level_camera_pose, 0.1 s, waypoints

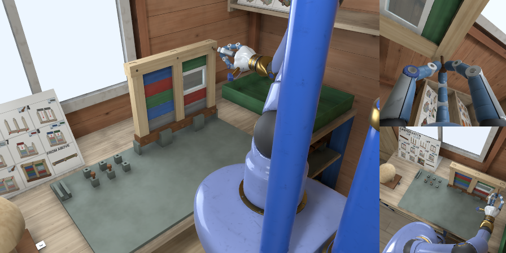R 112 393 1161, -64 -1 77, 1 -100 0, 9, tips 0 -11 146, 10 7 146, -12 6 146. Base. Camera 1519, -2 53 85, 100 3 0
R528598540436499577501400500009t500500500i500500500m500500500 B500500500

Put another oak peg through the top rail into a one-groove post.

R529598541437497577502400498000t500513493i484492490m516491491
